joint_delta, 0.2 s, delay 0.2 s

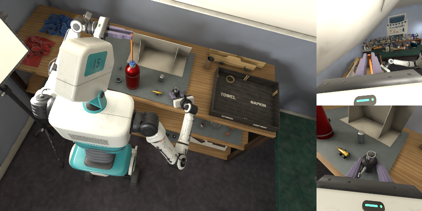R joints -24 34 30 118 71 -60 145, 440 -379 36, 72 34 -61, 43 -90 0, 51. L joints 63 15 -25 98 101 -66 155, 465 -73 468, 1 -100 -4, -100 -1 0, 17. Torso joints 360. Base. Camera -316 -244 1271, 46 -3 -89, 14 -98 10

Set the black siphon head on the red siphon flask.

R500500500500501500500490 L462505498515498506476483 B500500500
